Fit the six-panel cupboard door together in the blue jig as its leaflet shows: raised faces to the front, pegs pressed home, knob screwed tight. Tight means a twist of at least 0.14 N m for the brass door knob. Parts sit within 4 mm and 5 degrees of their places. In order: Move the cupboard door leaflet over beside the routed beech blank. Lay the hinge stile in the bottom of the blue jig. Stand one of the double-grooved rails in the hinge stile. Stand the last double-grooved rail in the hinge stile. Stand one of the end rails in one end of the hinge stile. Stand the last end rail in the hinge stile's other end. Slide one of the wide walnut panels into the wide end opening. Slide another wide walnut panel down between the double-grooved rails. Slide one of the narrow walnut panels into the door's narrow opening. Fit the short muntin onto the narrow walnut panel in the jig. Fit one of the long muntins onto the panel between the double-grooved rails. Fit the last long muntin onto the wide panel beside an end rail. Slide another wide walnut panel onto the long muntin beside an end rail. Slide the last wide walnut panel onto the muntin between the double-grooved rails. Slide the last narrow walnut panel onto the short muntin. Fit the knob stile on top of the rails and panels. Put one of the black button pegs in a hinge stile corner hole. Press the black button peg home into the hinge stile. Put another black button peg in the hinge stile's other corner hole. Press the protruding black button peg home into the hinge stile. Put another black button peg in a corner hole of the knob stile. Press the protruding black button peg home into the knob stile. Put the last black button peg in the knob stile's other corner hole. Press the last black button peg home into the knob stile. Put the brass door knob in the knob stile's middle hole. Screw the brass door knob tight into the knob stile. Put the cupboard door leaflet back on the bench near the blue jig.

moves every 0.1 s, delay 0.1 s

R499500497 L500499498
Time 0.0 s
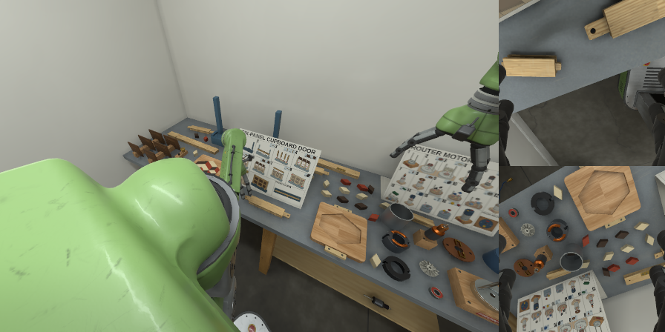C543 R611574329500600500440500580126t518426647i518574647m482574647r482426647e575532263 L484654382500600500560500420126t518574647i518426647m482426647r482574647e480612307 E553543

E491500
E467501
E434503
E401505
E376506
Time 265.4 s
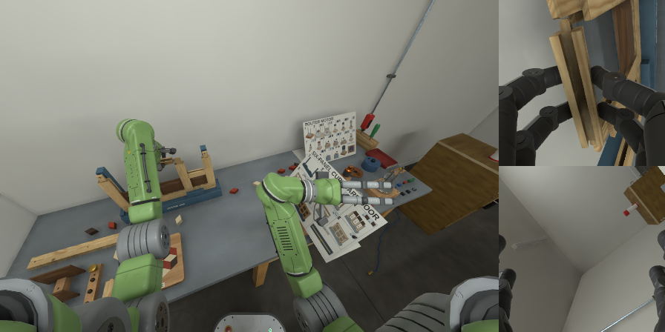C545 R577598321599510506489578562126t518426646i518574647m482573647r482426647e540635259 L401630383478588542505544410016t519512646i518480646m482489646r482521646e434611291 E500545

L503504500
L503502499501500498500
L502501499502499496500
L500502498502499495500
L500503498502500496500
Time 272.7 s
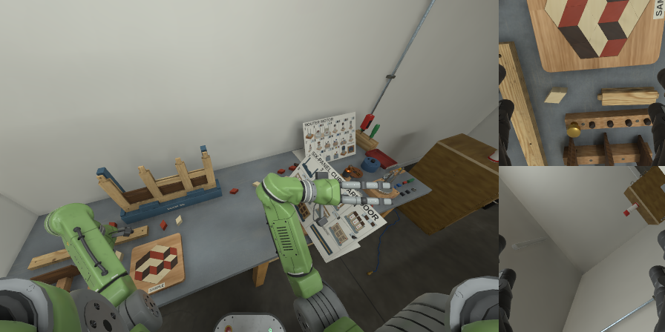C545 R577598321599510506489578562126t518426646i518574647m482573647r482426647e541635259 L379671303499600502524502403126t518574646i518426646m482426647r482574647e436625254 E500545

L483530459499497500500
L483531460
L484532462499498501500
L487529469499497501500
L491525476
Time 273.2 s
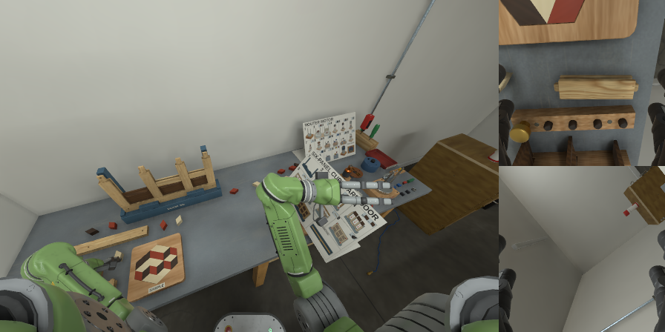C545 R577598321599510506489578562126t518426646i518574647m482573647r482426647e541635259 L370688283500600501528501404126t518574646i518426646m482426647r482574647e438633248 E500545

L495514487500499500500
L499504495
hold
hold
L501509499
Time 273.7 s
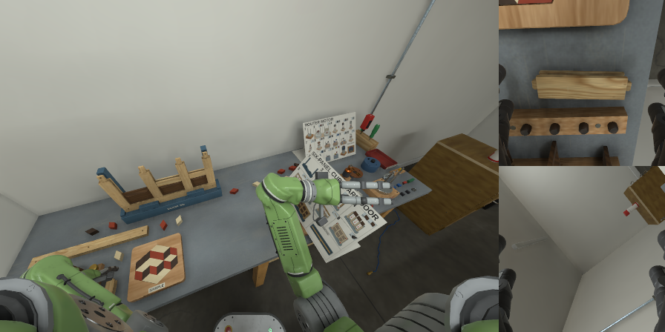C545 R577598321599510506489578562126t518426646i518574647m482573647r482426647e541635259 L368693278500600500530500405126t518574646i518426646m482426647r482574647e438636246 E500545

L501520499
L501523499
L501521499500499501500
L501517499
L501513499500500501500
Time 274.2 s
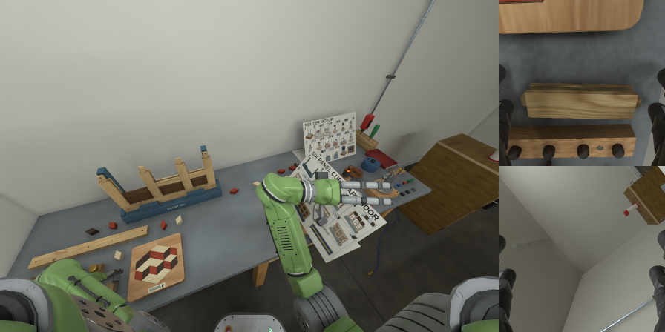C545 R577598321599510506489578562126t518426646i518574647m482573647r482426647e541635259 L368703278500600500531500405126t518574646i518426646m482426647r482574647e438638246 E500545

L501506499
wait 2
Lt500495500i500505500m500505500r500494500
Lm500510500r500490500
Lt500495500i500505500r500496500
Lt500496500i500505500m500498500r500502500
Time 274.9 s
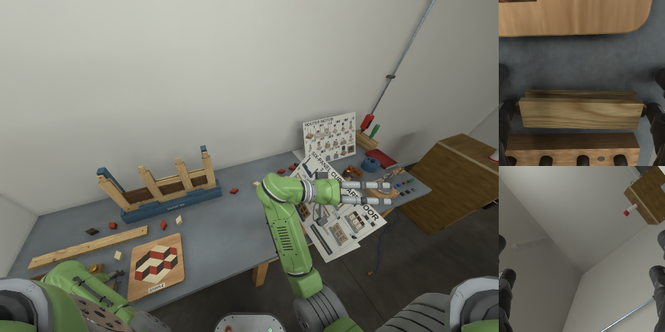C545 R577598321599510506489578562126t518426646i518574647m482573647r482426647e541635259 L368706278500600500531500405124t518570647i518430647m482430647r482569647e439639246 E500545

Li500505500
Lt500498500
Lt500500501i500503501m500505502r500495502
Lt500490502i500516503m500521504r500480504
L500500499t500498500i500500499m500504500r500496500
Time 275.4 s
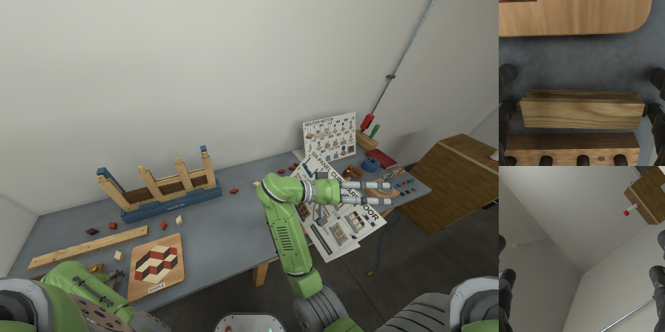C545 R577598321599510506489578562126t518426646i518574647m482573647r482426647e541635259 L368705278500600500531500405113t518566647i518436647m482429647r482571647e439639246 E500545

Lt500496501i500508501m500509503r500490503
Lt500488502i500521501m500526505r500473505
L501499499t500476502i500537499m500542504r500457504
Lt500481501i500529499m500538504r500461504
Lt500515497i500475497m500505499r500496499
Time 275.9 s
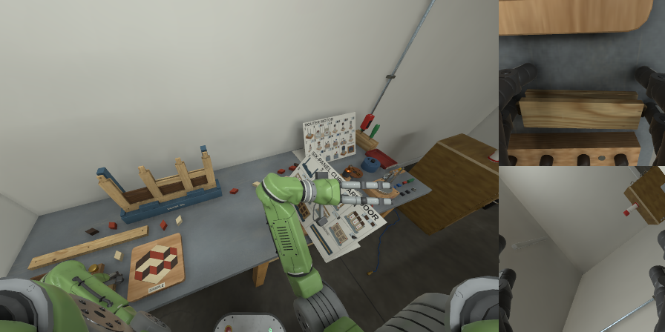C545 R577598321599510506489578562126t518426646i518574647m482573647r482426647e541635259 L368705278500600500531500405074t518549650i518459649m482432648r482568648e438639246 E500545

Lt500527495m500505498r500495498
Lt500526495i500464497m500507498r500494498
Lt500507498r500492500
Lt500498501i500496499m500509501r500491501
Lt500496501i500501500m500510502r500490502
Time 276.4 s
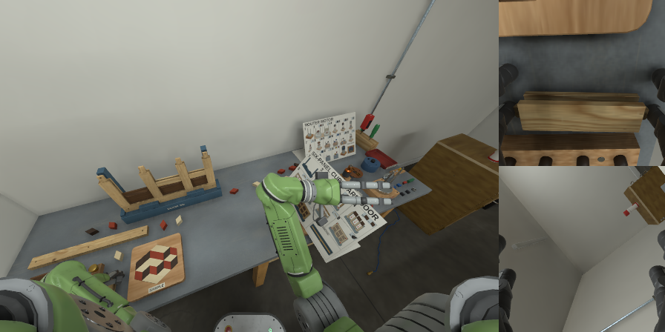C545 R577598321599510506489578562126t518426646i518574647m482573647r482426647e541635259 L368706278500600500531500405117t518568645i518435646m482431644r482569644e438639246 E500545

Lm500511502r500489502
Lm500512503r500488503
Lm500513503
Lm500514504r500487504
Lm500515504r500486504
Lm500515504r500484504
Lm500516504r500483504
R498502502502499501500t500506500i500494500m500495500r500505500 L501494499m500517504r500482504
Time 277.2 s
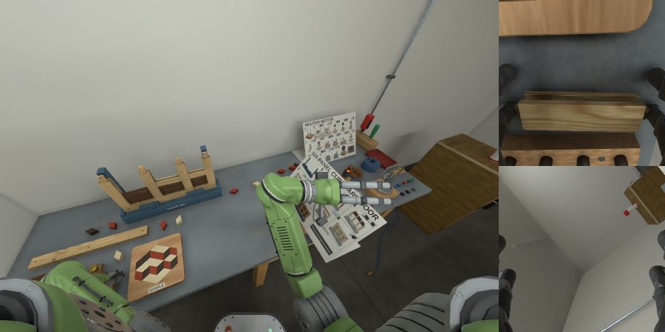C545 R577598321599510506489578562126t518426646i518574647m482573647r482426647e541635259 L368706278500600500531500405112t518564646i518436646m482432645r482569645e438639246 E500545

R494506508504497504500t500512500i500489500m500489500r500511500 L501486499m500518504r500482504
R489510515505495506500t500512500i500489500m500489500r500511500 L501479500498500502500m500519504r500481504
R485514521507492509500t500510500i500490499m500489499r500510499 L502475502494499505500m500520504r500480504
R482516524509490511500t500506500i500489499m500489499r500510499 L507475509487499509500m500521504
R480516525511490513500t500505500i500489500m500489500r500510500 L512475518481499515500r500479504
